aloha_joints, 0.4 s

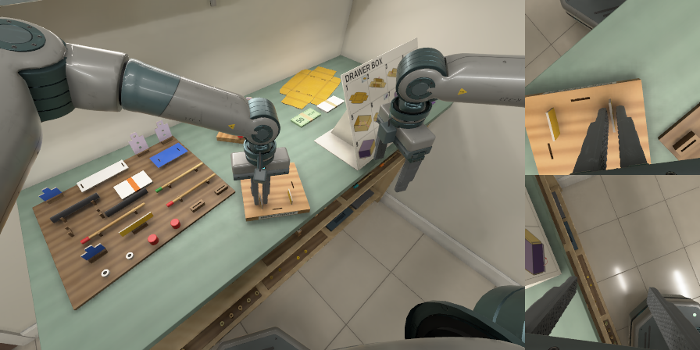R joints 110 72 -112 129 -93 94 -29, 444 -435 125, -2 -21 -98, -100 9 0, 100. L joints 100 0 -113 99 -83 66 -88, 496 -107 39, 0 0 -100, 9 100 0, 13. Torso joints 654. Base. Camera 130 -22 576, 63 -16 -76, -24 -97 0
[1.747, -0.007, -1.965, 1.736, -1.455, 1.155, -1.544, 0.10, 1.927, 1.250, -1.962, 2.244, -1.624, 1.644, -0.511, 0.78, 0.654, 0.000, 0.000, 0.000]

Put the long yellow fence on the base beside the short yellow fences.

[1.759, -0.002, -1.955, 1.740, -1.442, 1.164, -1.548, 0.10, 1.927, 1.250, -1.962, 2.245, -1.624, 1.644, -0.511, 0.78, 0.654, 0.000, 0.000, 0.000]
